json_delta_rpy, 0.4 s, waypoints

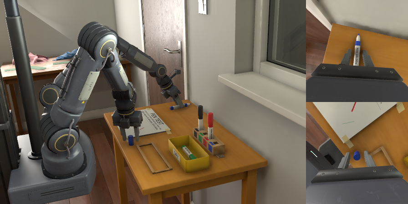R 335 -34 32, 10 18 -98, 87 -49 0, 44. L 664 272 24, 50 7 -87, 14 -99 0, 36. Base. Camera 86 -1306 645, 25 91 -34, 96 -29 -6

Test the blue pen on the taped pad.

{"right": {"position": {"x": -0.5, "y": -0.5, "z": -9.9}, "rotation": {"roll": 0.0, "pitch": -0.1, "yaw": 0.0}}, "left": {"position": {"x": -0.4, "y": -0.5, "z": -7.0}, "rotation": {"roll": 0.0, "pitch": -0.1, "yaw": 0.0}}}
